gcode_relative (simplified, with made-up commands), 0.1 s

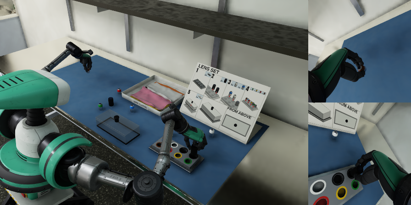R 533 -424 82, 4 -2 -100, 71 -70 4, 22, tips 15 28 124, 24 65 125, 6 65 125, -10 43 56, -22 42 51. L 655 513 119, 4 3 -100, -88 -47 -5, 17, tips 15 -30 124, 23 -60 125, 6 -62 125, -10 -43 56, -22 -42 51. Base. Camera -241 -873 906, 62 55 -55, 66 -75 0

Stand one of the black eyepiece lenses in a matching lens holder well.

T1 G91 G1 X-0.9 Y-0.4 Z-2.9 A0.0 B0.0 C0.0 S7.0
T1 M100 (index) -1.0 -1.2 -0.6
T1 M100 (middle) 1.1 0.6 0.9
T2 G91 G1 X0.0 Y0.0 Z0.0 A0.0 B0.0 C0.0 S1.9
